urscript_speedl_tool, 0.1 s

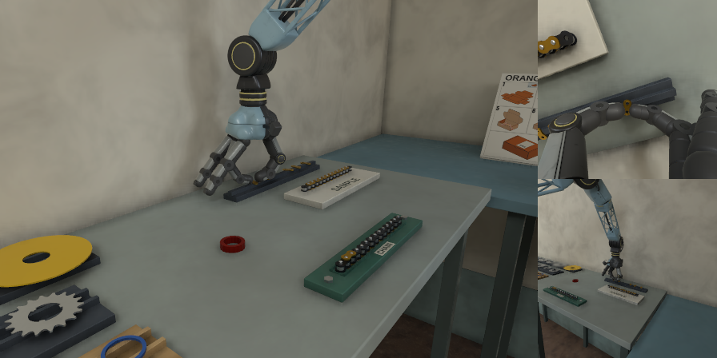R -36 275 862, -1 100 0, -87 -1 -49, 6, tips 0 -16 158, 30 120 161, 0 13 160, -30 121 160. Camera 1159, 0 30 95, 100 0 0

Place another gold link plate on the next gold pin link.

speedl(in_tool([-0.001, 0.004, -0.015, 0.00, 0.00, 0.00]), a=5)
rq_move(255)
set_thumb([0.000, 0.000, 0.000])
set_index([0.000, -0.032, 0.028])
set_middle([0.000, 0.000, 0.000])
set_ring([0.000, -0.024, 0.024])
